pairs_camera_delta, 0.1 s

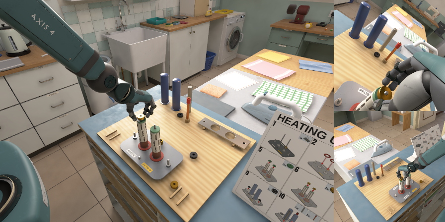R -93 17 662, -6 73 68, 78 -38 49, 30, tips 18 24 124, 23 68 125, 6 69 125. Base. Camera 592, -2 -80 -60

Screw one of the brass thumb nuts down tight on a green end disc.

position x=-1 y=-1 z=+0 rotation rx=-8.0 ry=-7.9 rz=-16.0 grip=+1 thumb thumb_x=-2 thumb_y=+0 thumb_z=+0 index index_x=+0 index_y=+1 index_z=+0 middle middle_x=+0 middle_y=+0 middle_z=+1 | base forward=+0 left=+0 turn_left=+0.0
